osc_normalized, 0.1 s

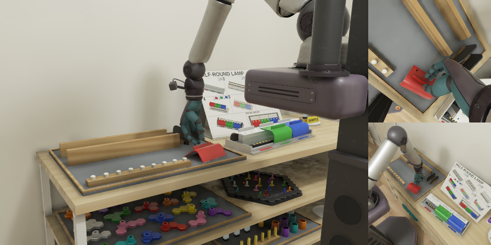R 455 70 62, -60 -14 -78, 77 17 -62, 16, tips 15 31 124, 24 62 126, 6 62 126, -10 40 66, -22 39 60. Base. Camera -451 721 369, 82 -53 -22, -55 -84 1

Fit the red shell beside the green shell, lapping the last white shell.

[-0.017, -0.001, -0.023, 0.000, 0.000, 0.000, 0.67, 0.000, 0.000, 0.000, 0.000, 0.000, 0.000, 0.000, 0.000, 0.000, 0.000, 0.000, 0.000, 0.000, 0.000, 0.000, 0.000, 0.000, 0.000]
